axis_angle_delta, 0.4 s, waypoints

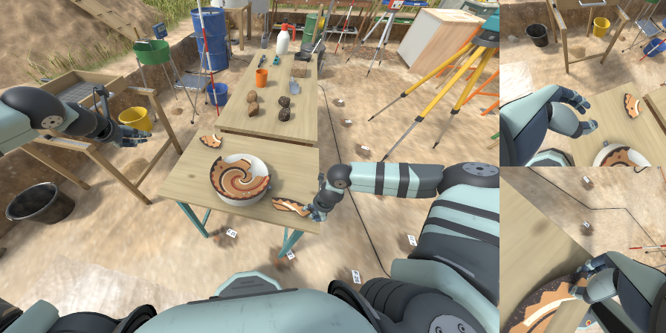R 377 -269 845, 29 50 -82, -41 -71 -58, 9, tips 12 24 105, 20 47 106, 6 45 106, -9 34 55. L 585 290 1116, 47 -64 -61, -27 -76 59, 22, tips 12 -22 104, 20 -56 105, 5 -56 105, -9 -34 55. Base. Head -6 52. Camera 135 -13 1491, 61 -6 -79, -10 -99 0

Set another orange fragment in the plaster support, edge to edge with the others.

right position: 0.0 0.0 0.7; rotation: 0.86 -0.52 0.00 6.1; gripper: 0.0; thumb: 0.1 1.6 -0.4; index: -0.1 -0.9 -0.3; middle: -0.1 -0.3 -0.3; ring: 0.0 0.0 -0.3
left position: 0.0 0.0 0.0; thumb: 0.0 0.0 0.0; index: 0.0 0.0 0.0; middle: 0.0 0.0 0.0; ring: 0.0 0.0 0.0
base: 0.0 0.0 0.0
head: 0.2 -0.1
